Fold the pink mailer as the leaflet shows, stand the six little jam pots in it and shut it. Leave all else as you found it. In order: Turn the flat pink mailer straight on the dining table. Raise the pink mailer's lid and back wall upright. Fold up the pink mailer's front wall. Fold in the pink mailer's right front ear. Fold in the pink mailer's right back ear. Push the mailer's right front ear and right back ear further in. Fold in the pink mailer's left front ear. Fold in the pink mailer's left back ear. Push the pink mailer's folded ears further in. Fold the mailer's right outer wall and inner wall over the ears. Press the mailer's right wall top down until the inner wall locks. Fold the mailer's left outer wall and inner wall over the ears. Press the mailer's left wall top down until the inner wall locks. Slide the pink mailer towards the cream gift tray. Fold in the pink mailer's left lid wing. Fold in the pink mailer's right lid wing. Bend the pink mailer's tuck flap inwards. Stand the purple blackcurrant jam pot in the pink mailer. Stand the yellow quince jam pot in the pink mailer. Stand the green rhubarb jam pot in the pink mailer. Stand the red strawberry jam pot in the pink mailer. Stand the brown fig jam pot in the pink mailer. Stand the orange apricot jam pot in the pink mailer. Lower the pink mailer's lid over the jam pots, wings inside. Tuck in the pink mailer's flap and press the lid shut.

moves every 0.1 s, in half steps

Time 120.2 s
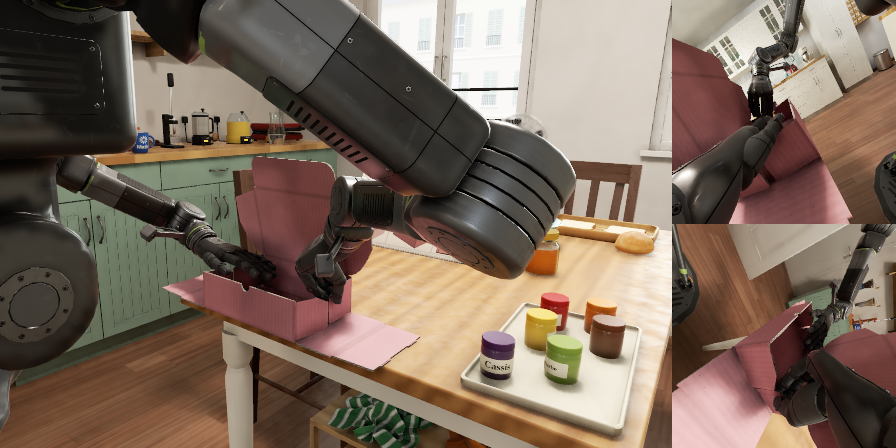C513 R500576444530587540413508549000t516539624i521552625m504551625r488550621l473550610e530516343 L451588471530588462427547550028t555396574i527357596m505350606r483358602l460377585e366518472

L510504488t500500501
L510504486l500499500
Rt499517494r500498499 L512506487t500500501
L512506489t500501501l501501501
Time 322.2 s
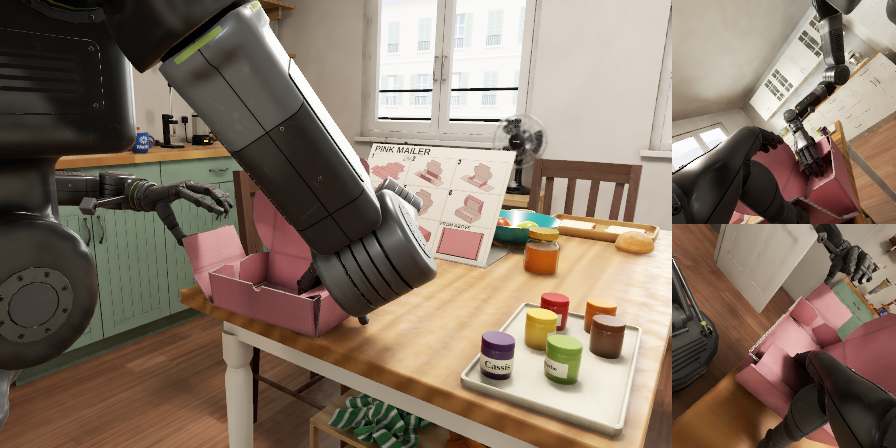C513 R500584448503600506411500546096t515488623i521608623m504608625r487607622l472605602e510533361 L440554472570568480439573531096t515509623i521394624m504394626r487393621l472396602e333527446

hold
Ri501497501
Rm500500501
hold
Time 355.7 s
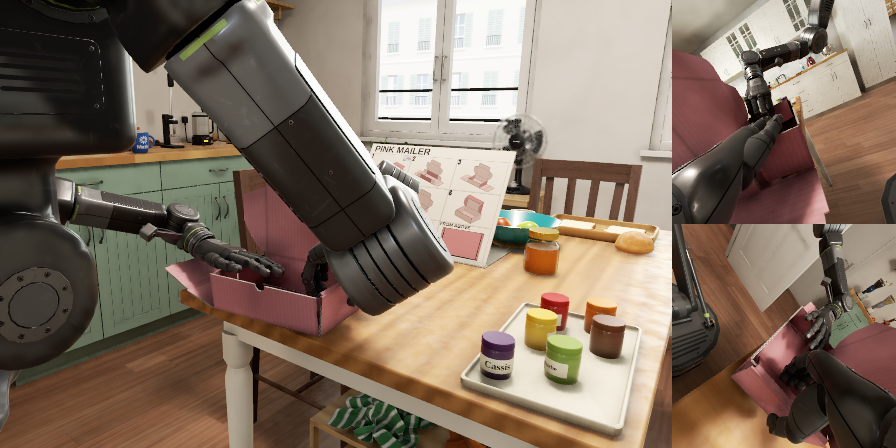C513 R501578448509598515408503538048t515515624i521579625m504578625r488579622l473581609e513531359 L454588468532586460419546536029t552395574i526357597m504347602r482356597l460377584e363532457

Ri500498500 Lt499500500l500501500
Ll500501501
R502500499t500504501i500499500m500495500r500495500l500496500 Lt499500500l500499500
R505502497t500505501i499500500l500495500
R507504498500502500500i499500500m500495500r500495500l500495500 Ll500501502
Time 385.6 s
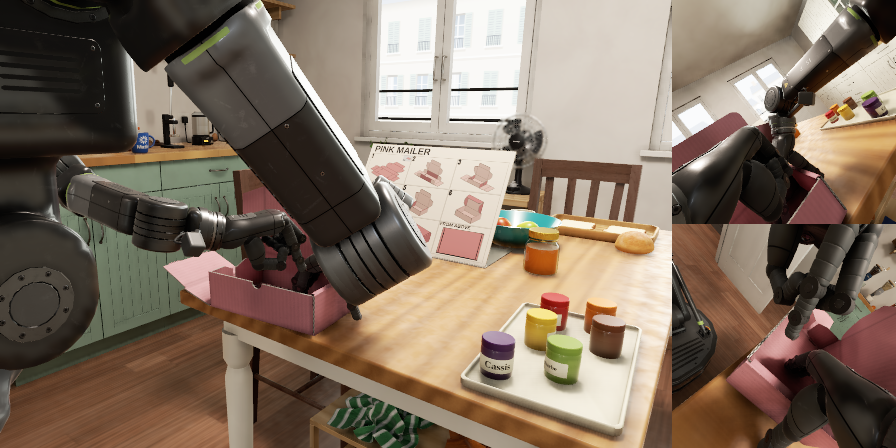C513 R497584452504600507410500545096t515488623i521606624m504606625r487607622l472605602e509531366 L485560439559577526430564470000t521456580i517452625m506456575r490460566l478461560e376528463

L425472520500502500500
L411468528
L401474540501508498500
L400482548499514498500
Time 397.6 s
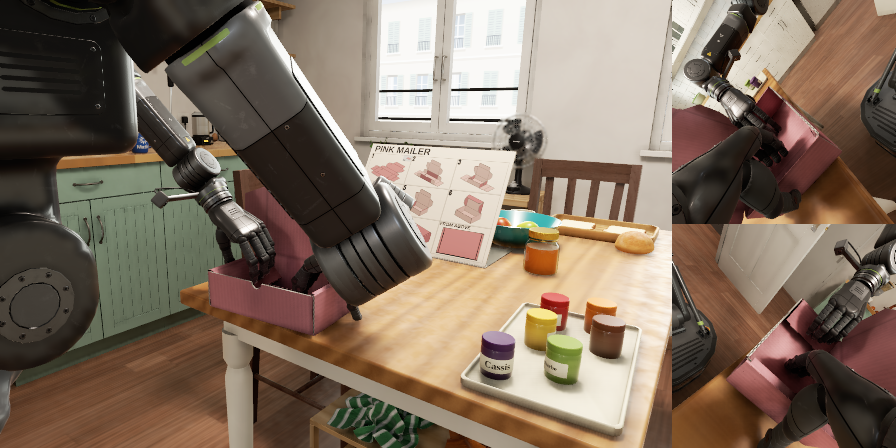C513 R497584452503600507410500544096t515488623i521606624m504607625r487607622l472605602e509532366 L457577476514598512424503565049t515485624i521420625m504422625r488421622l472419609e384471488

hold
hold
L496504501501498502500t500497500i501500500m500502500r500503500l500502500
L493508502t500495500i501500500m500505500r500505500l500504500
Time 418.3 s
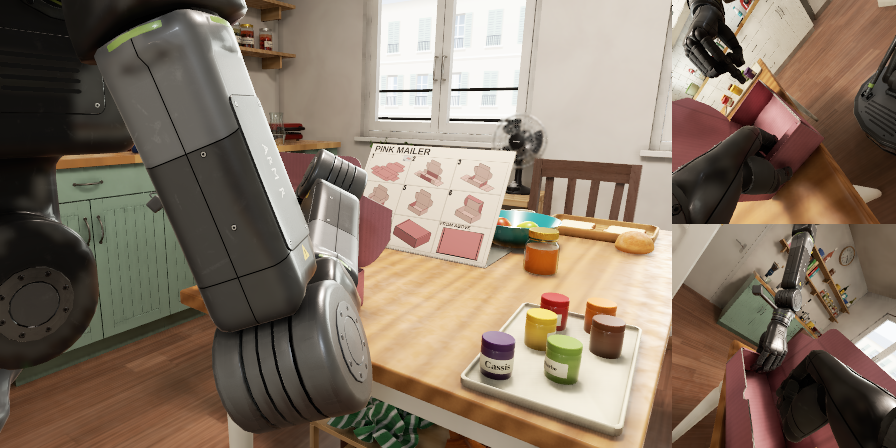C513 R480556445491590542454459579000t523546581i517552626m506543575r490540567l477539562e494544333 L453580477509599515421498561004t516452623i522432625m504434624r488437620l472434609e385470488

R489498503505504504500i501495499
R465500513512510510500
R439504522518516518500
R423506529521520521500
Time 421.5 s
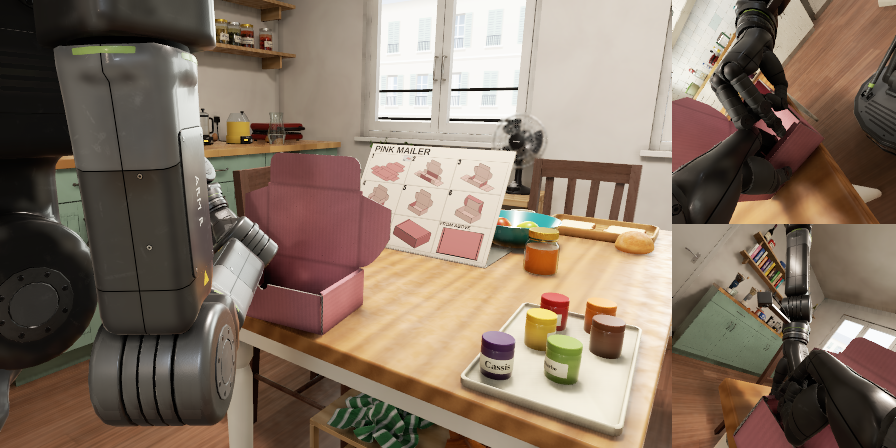C513 R451568464482576562477435573000t521544580i517548625m506544574r490540566l478538560e468550340 L453580478509599515421498561004t515452623i521432624m504434624r488436620l472434609e384471488

R502506501m501499499 L501498498
R502508501
R502510501i500499500
L501498496
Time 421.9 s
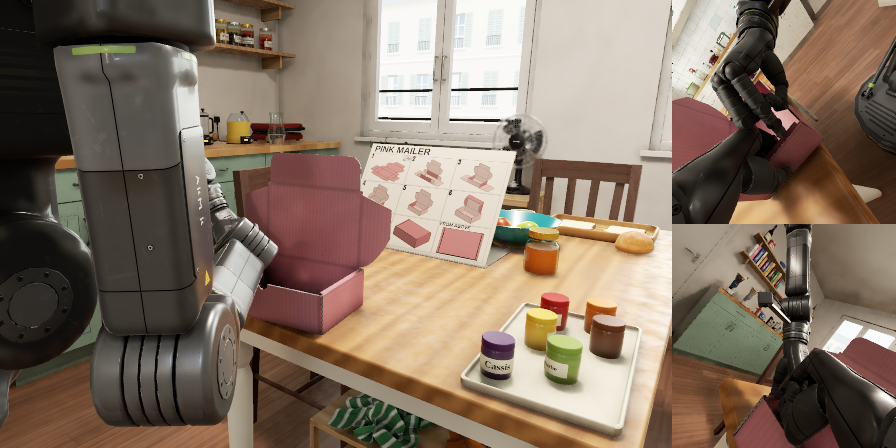C513 R451568464482576562477435573000t521544580i517548625m507543574r490540566l478538560e468550340 L453581478509599515421498561003t515452623i521432624m504434624r488436620l472434609e385471488

R502510501i499500500
Ri500501500
Rm499500500
hold
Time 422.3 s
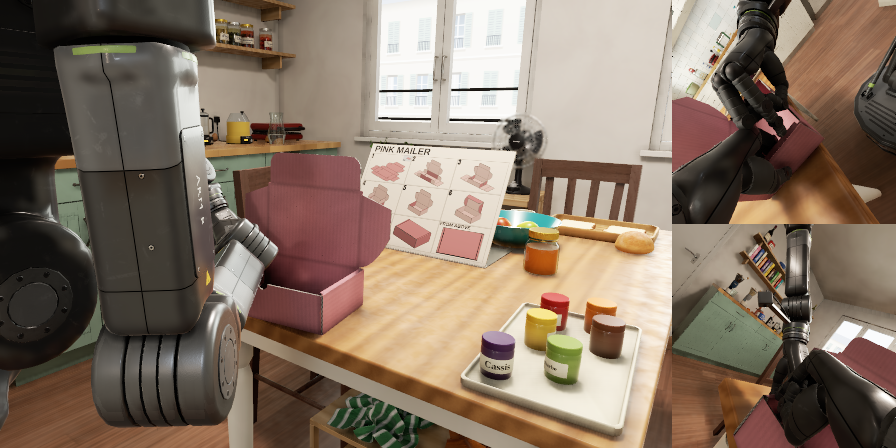C513 R451568464482576563478435572000t521544580i517547624m506543574r490540566l478538560e468550340 L453581478509599515421498561004t515452623i521432624m504434624r488436620l472434609e385471488

hold
Ri499503501
Rm501500500
R500512500i499503501
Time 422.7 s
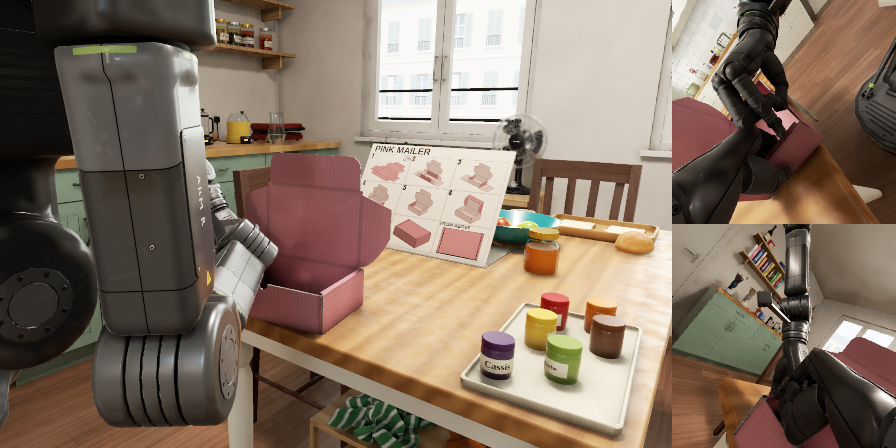C513 R451568464482576563478435572000t521544580i517548625m506544574r490540566l478538560e468550340 L453581478509599515421498561004t515452623i521432624m504434624r488436620l472434609e384471488

R499514502
R501516502
R501518502
hold
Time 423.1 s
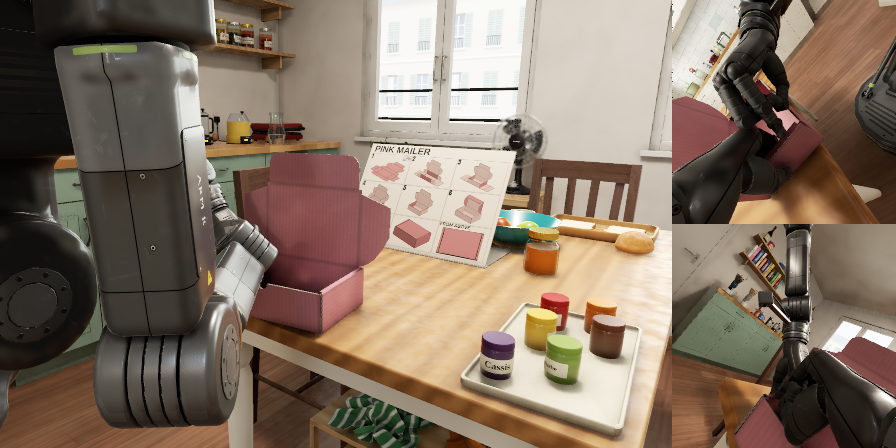C513 R451568464482575563478434572000t521544580i517549625m506544575r490540566l478538560e469550340 L453581478509599515421498561004t515452623i521432624m504434624r488436620l472434609e385471488

Ri499500500
Ri500499500
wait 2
R501518502m500499499
R501520504i500499500
R501522504
hold
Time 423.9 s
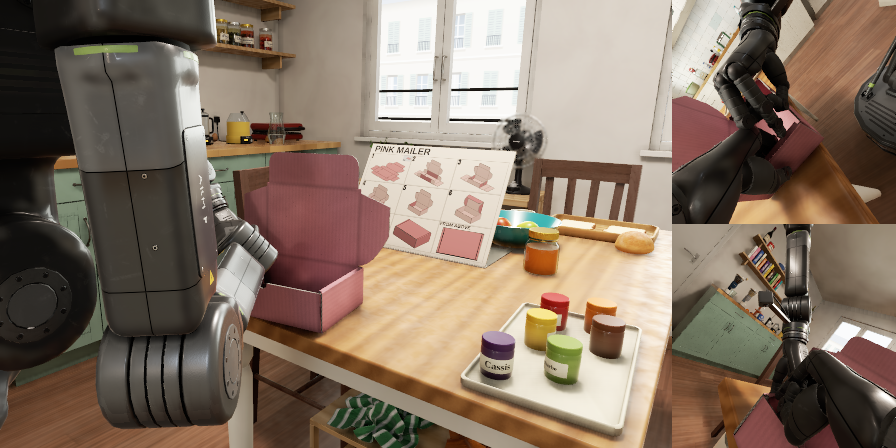C513 R451568464482575564478434571000t521544580i517548625m506544575r490540566l478538560e469550340 L453581478509599515421498561003t515451623i521432624m504434624r488436620l472434609e385471488

Ri500499500 Lt502476488r500503499
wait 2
Rm500499498 L506496493t501487494i500509497m500504498r500501500
L511494491t500500499i500501500m500501500r501500500
Lt500501500i500499500m500499500r500499500l500499500
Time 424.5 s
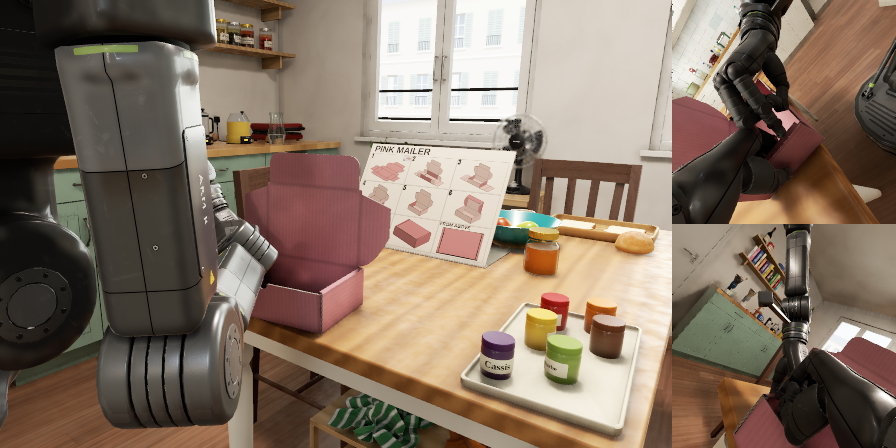C513 R451568465482575564478434571000t521544580i517548625m506543574r490540566l478538560e469550340 L453581478509599515421498561005t515453623i521432624m503434624r488436620l472434609e385471488

R499520502 Lt500501500i500498500m500498500r500498500l500498500
Lt500500499i500497500m500497500r500497500l500497500
R498518501 Lt500501499i500497500m500497500r500497500l500496500
L507490492t499513500i500493501m500493501r500492501l500494500
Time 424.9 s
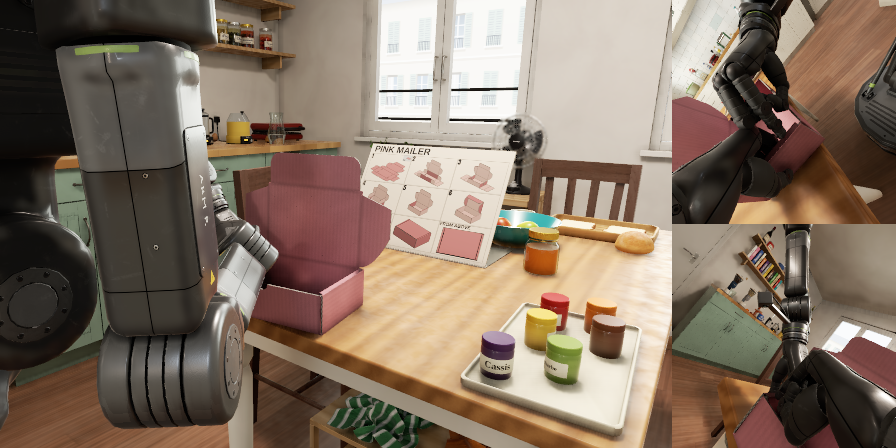C513 R451569465482575564478434572000t521544580i517548625m506543573r490540566l478538560e469550340 L453581477509599515421498561011t516456623i521429624m503431624r488433620l472431609e385471488

Lt499522501m500495501l500496500
Rm500501500 Li500497501m500498501r499496501l500499500
Rm500501501 Lt500509500i500501500m501502500r499501501l500501500
Ri500498499 Lt500501500i500503500m501503500r500503501
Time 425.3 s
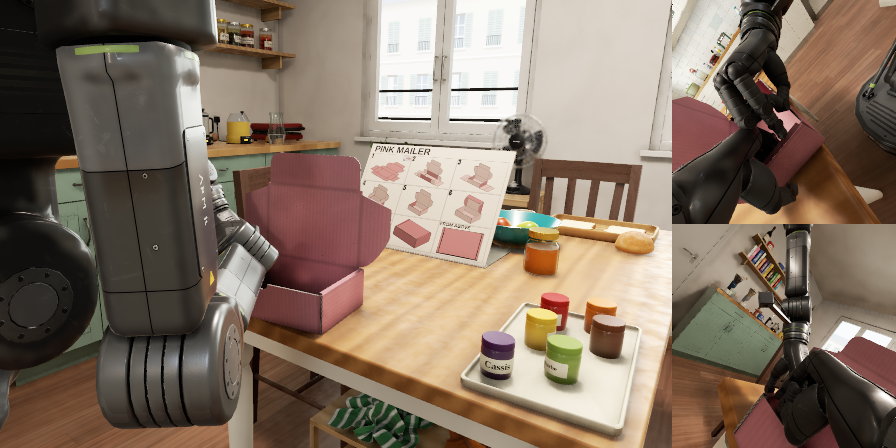C513 R451569464482575564478434572000t521544580i517549625m506543573r490540566l478538560e469550340 L454581477509599514421498561036t515476624i521424626m504427625r487427621l473427609e385471488

Li500504500m500503500
Ri500497499 Li500504500r500502500
R498514501i500499500m500501501 Li500504500
R498512501
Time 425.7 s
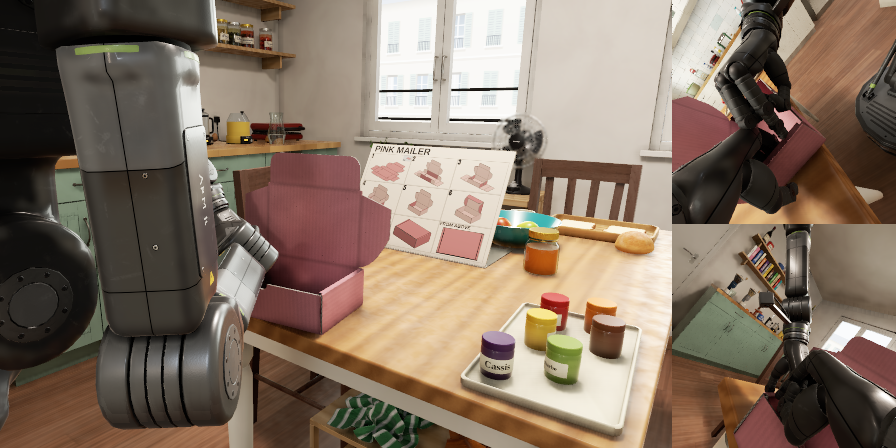C513 R451569464482575564478434572000t521544580i517549625m506544574r490540566l478538560e469550340 L454581478509599514421498561031t515476624i521429625m504430625r488430622l473428609e385471488

R498506501i500497499
R498502501
R498500501i500497499m500500501
R500496500
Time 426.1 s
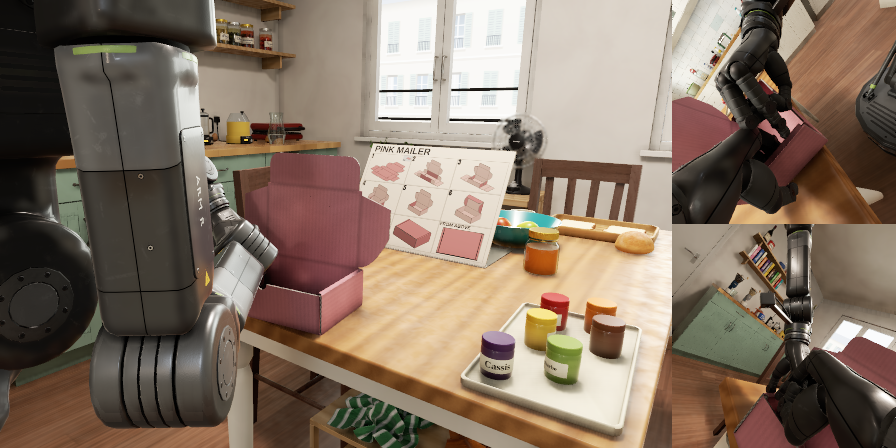C513 R451568464482576563478435572000t521544580i517547624m506544574r490540566l478538560e468550340 L454580477509599514421499561031t515476624i521430625m504430625r487430621l473428609e385471488

R501490498
R503484497
R503480497i500501500
R502480494i500502501
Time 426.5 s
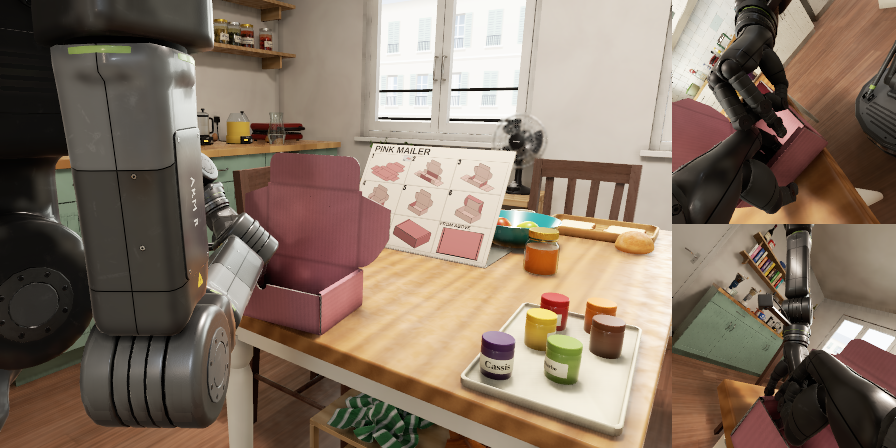C513 R451566464482576562477436573000t521544580i518546624m506544575r490540566l478538560e466550340 L454580476509599514421498561031t515476624i521430625m504430625r487430621l473428609e386470488

R502484494i500502501
R501490496i500502501m500500499e502500499
hold
hold
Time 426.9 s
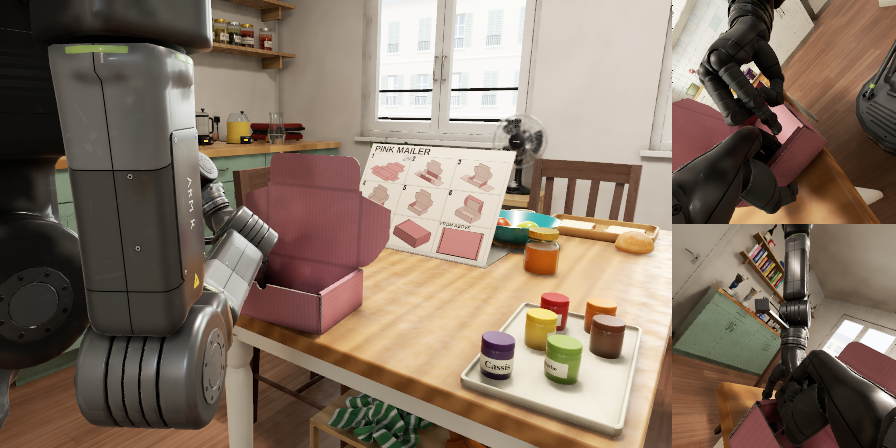C513 R451564463482577562477436573000t521544580i518547624m506544574r490540566l478538560e466550339 L454580477509598515421498561031t515476624i521430625m504430625r487430621l473428609e386470488

hold
hold
R516484482 Lt500504500i500497500m500497500r500496500l500497500
R532470463 Lt500509500i500491500m500491500r500491500l500492500
R553460449497502503500e525496457 L507500498493496502500t500514500i500486500m500486500r500487500l500487500
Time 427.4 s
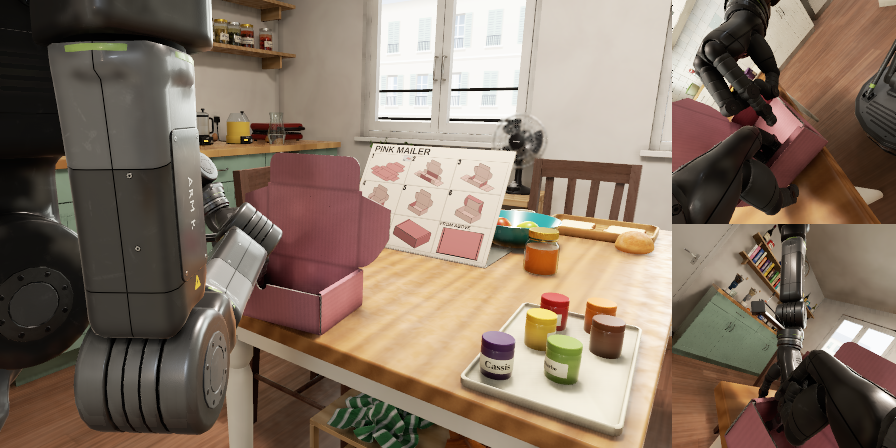C513 R454562460482577562477436573000t521544580i518547624m506544574r490540566l478538560e467550337 L454580477509598515421498561038t515480624i521426625m504426625r487426622l473424609e386470488

R564462444491504508500e528496460 L513500498488492507500t500517500i500484500m500484500r500485500l500488500
R579470452483510516500e525496472 L518502497487490509500t500518500i500483500m500483500r500483500l500488498
R585480465477514522500 L518502495490492507500t500518500i500483500m500483500r500485500l500488497
R587486473472516525500 L517502492t501517499i500484499m500483500r500483500l500487495
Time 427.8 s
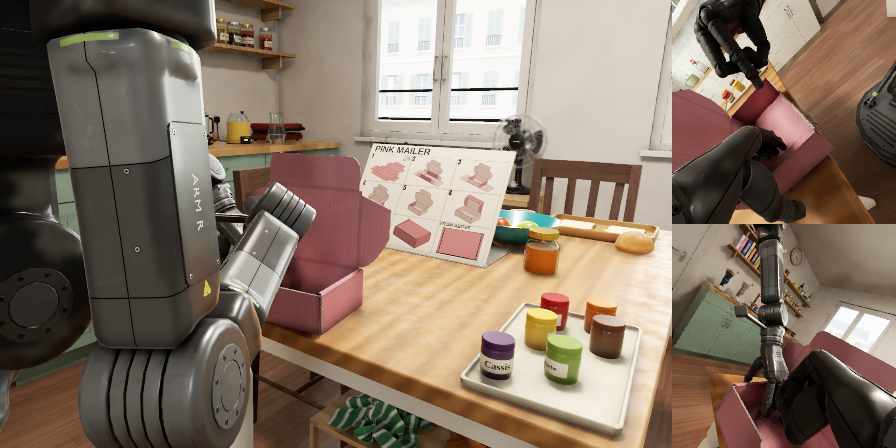C513 R468556451478580555488441580000t521544580i518547624m506544574r490540566l478538560e471549331 L456581476504600507418499557083t514502625i522404626m504405626r487405622l473407607e390471487

R585490475472516525500 L515502492498498501500r500488500l500491496
R584490477472516525500e537498515 L512504493l499493496
R584492477472516525500e545494515 L512506493
R586492477470516525500 L510510495
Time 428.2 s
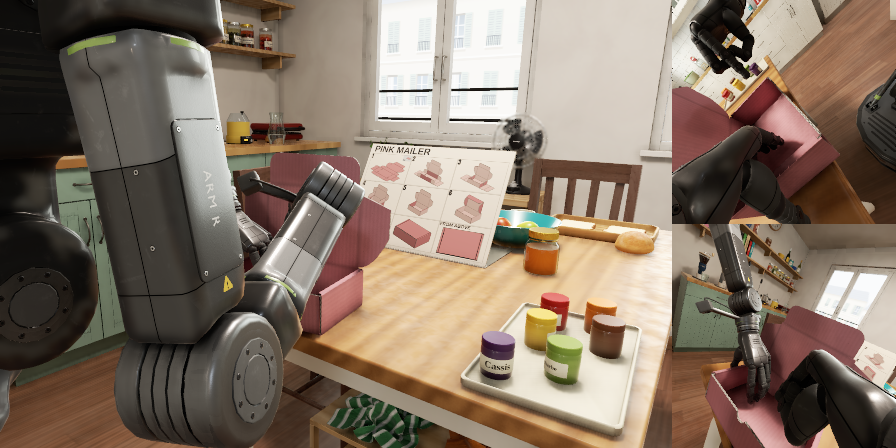C513 R484555446469585542505457590000t521544580i518547624m506544574r490540566l478538560e478549334 L459582475503600506417499556096t515512623i521396625m504394625r487393622l472398603e393472487

R584494477472516525500 L507510496
R583494479472516525500e525496536 L503512497
R583494479472516525500e498502562 L503510497
R583492479472516525500e481502586
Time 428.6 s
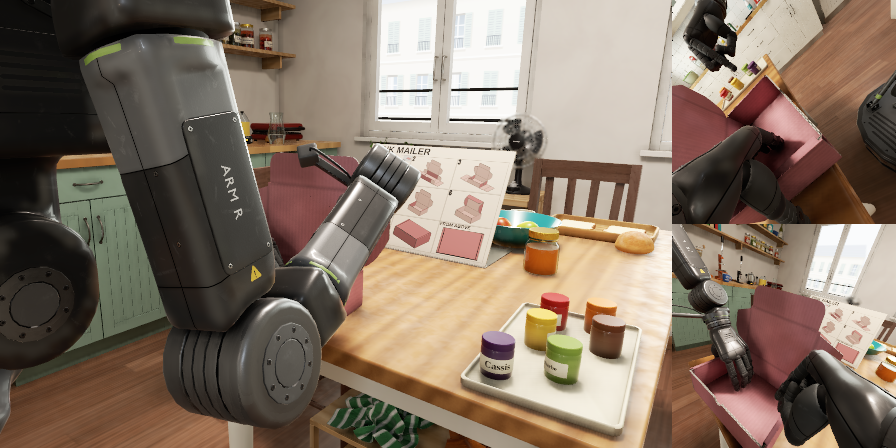C513 R500554441458585530521477595000t521544580i518547624m506544574r490540566l478538560e482548341 L460584474503600506417499556096t515512623i521396625m504394625r487393622l472398604e394474486

R580494477472514523500e483496593
R571494479475512522500e495488588 L498500499
R559494482478510517500e503486574
R537496488486506511500e505490545
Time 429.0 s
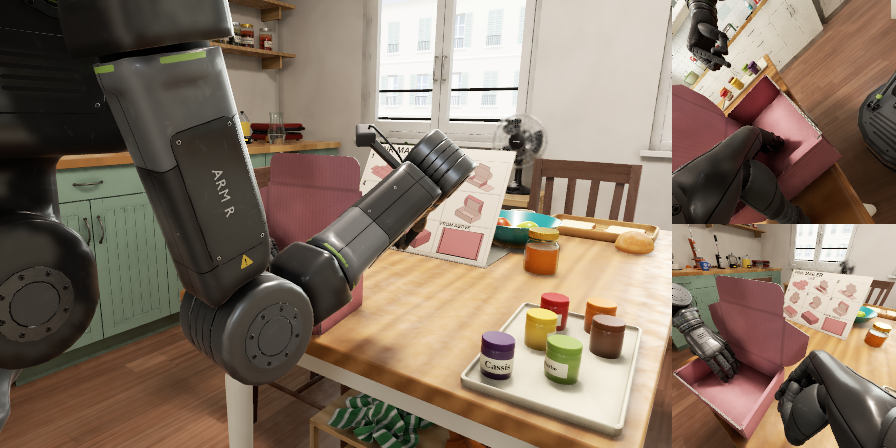C513 R513553437447582521532496595000t521544580i518547624m506544574r490540566l478538560e480547357 L460584474503600506417499556096t515512623i521396625m504393625r487393622l472398604e394474486

hold
R501498498498500499500
hold
Lm501501500
